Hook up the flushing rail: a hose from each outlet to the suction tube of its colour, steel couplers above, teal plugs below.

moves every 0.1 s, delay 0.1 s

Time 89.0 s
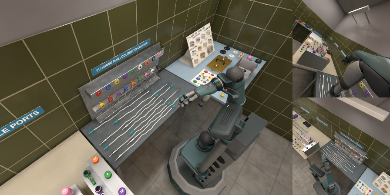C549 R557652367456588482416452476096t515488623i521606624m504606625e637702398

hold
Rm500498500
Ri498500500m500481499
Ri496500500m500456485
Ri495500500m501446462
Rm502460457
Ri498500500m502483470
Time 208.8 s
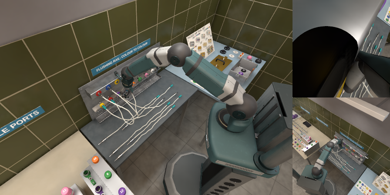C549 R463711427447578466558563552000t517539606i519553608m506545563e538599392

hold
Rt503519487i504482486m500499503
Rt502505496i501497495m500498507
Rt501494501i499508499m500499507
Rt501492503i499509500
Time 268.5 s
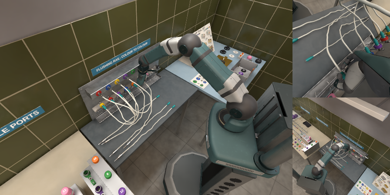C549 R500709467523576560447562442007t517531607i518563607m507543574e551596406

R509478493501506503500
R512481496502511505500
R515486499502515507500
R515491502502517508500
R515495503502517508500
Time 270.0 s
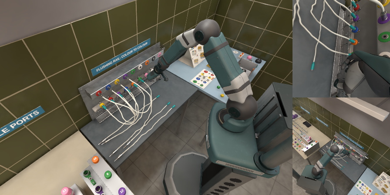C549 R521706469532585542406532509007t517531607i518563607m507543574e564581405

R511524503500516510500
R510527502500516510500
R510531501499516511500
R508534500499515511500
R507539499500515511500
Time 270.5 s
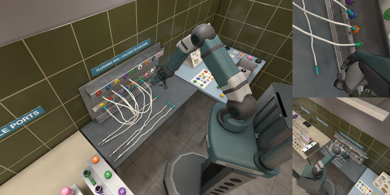C549 R527721469527591532408514537007t517531607i518563607m507543574e564588411

R506541497500514511500
R504536497500511510500
R501527497500508507500
R500515498500504504500
hold
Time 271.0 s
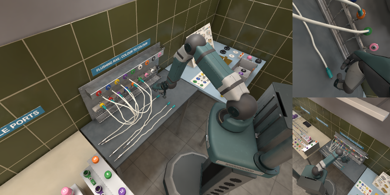C549 R528739468517595526416500555007t517531607i518563607m507543574e561603419

hold
hold
R499508495499499500500t500501499i500499500
R497516490t501507497i501494498m500500499
R497519492500499500500t500503499i500498499m499500500
R498516496500499500500t501507497i501493497m500500498
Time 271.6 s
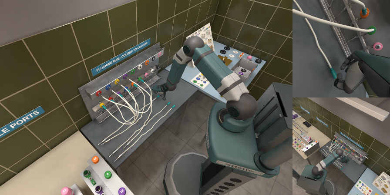C549 R528743466517595526416500555004t518533605i518561607m507543573e559607420

R500510499t500498502i500502502m500500501
R500504500
R497501503t499495503
R494500506
R492500508
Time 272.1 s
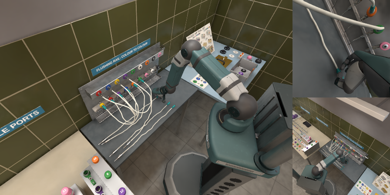C549 R527747465516595526416500554003t518534606i518561608m506543574e558611420

R492500506500499500500
R492500500500498500500
R492501494500498500500t500501500
R495503494500498500500
R499505496
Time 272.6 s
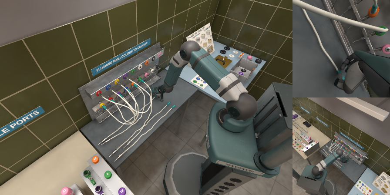C549 R523747466516595526415500552005t517533607i518561608m506543574e556612420

R501506498
R501506499
hold
R500503499i499500500
hold
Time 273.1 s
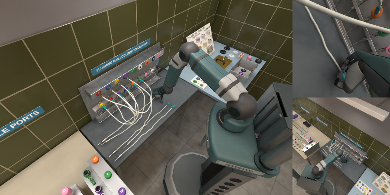C549 R522749465516595527414500551003t517534606i518560607m506543574e556614420

Rt501499500i499501501
Rt501504500i500496501
R501502500
Ri500496501
Rt500502500i500496501
Rt501502498i501496498
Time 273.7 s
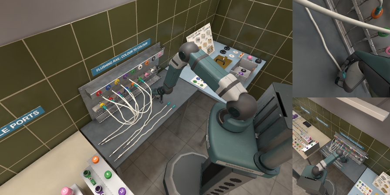C549 R522749465516595527414500551000t518537607i518557608m507543574e556614420

Rt502513492i503487492m500500498
Rt503522484i505479484m500500497
R501498500t503524482i505478483m500500497
R501493500i505478484m500500497
R500484501t503522485i505479486m500500497
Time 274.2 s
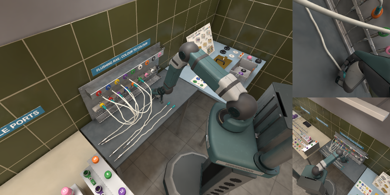C549 R522749465516595526414500551000t518539605i519554606m507543571e556614420

R500479501t503519488i504482488m500500497
R500479501t502516490i503484490m500500497
R500483500t502513493i503487493m500500497
R500490500t501512494i502488494m500500497
Rt501512493m500500497
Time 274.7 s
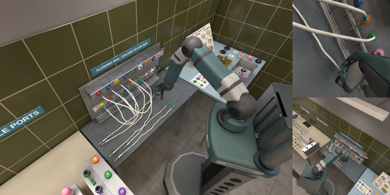C549 R522740465516595527414500551000t518538606i519554607m507544566e557605418

hold
hold
Rm500501499
R502498503500499498500
R504494508500496495500
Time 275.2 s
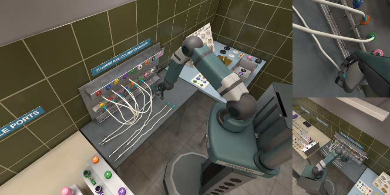C549 R523739465516595526414500551000t518538606i520554608m507544563e557605417

R507489513501492491500
R510485517501489488500
R511483519501488487500
R512484520501487487500
R513483520501486487500
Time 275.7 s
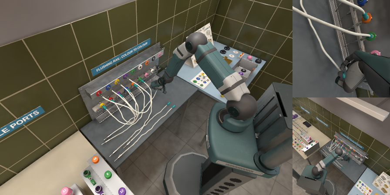C549 R527733474529590532408516536000t518538606i520554608m507545563e561600418

R513484519500486487500
R513484520500486488500
R512485519500486488500
R512485518500485488500
R512485518500485489500
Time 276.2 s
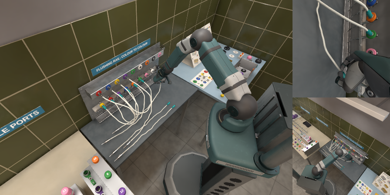C549 R534724484539582542408537512000t518538606i520554608m507545563e566596419

R511486517499485489500
R511487517499484489500
R510488516498484490500
R509488515498484490500
R509489513498484491500
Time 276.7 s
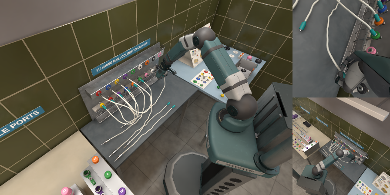C549 R539717493540575552417554485000t518538606i520554608m507545563e569596420

R508491512498484491500
R506492512497484492500
R504493511497484492500
R502495509497483493500
R501496508497483493500
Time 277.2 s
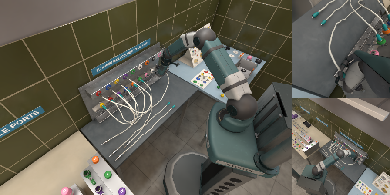C549 R542712500534572560435564460000t518538606i520554608m507545563e571597422

R498498508497486494500
R495499508498490496500
R495500505499494498500
hold
R500500500
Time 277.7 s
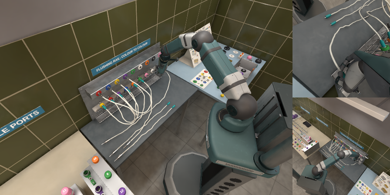C549 R540711503527572563449567446000t518538606i520554608m507545563e570601424

R500500500
hold
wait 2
R496499502501499500500
R492498504502497500500
R492498505
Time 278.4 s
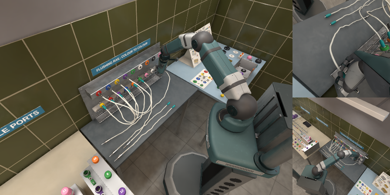C549 R539711504526572564449567446000t518538606i520554608m507545563e570602424

R495499504
R497499503500500500500
R496499503
R493499505
R491499508501499500500t501516491i502485491
